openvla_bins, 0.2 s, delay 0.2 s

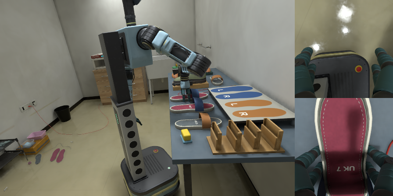R 285 -3 1172, 14 92 36, 10 -38 92, 77, tips 19 -46 131, 19 47 131, -19 49 131, -19 -48 131. L -126 269 1515, 18 77 61, 90 -37 21, 112, tips 19 66 131, 19 -66 131, -19 -66 131, -19 66 131. Base. Camera 1281, -14 -92 -37

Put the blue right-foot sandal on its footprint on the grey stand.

128 127 128 128 128 128 135 128 134 127 128 119 127 128 119 127 128 137 127 128 128 128 128 128 128 255 128 128 128 128 128 128 128 128 128 128 128 128 128 128 128
